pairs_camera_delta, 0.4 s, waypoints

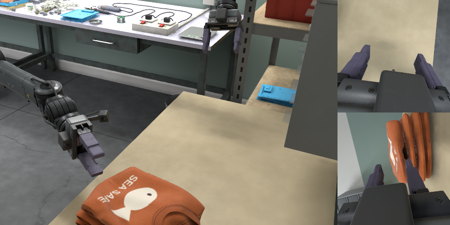R -166 113 848, 56 56 -62, -17 80 57, 45. L 162 -200 1163, -17 96 -21, -91 -7 42, 90. Base. Camera 1366, 4 -88 -47

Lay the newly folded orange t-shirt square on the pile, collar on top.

R: position x=-7 y=-14 z=-4 rotation rx=-0.3 ry=-6.8 rz=+2.1 grip=+5 | L: position x=+0 y=+0 z=+0 rotation rx=+0.1 ry=-0.1 rz=+0.0 | base forward=+0 left=+0 turn_left=+0.0
